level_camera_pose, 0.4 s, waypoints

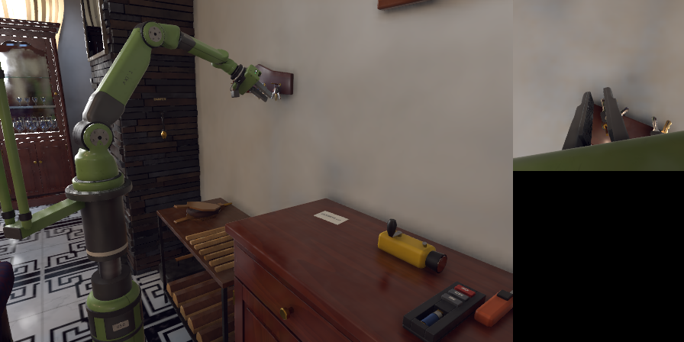R 51 49 1238, 77 59 24, -60 53 60, 19. Camera 1216, 0 26 96, 100 -1 0
R513512560577559524440553560019

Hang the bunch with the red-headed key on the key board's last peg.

R501510549577559524440553560019
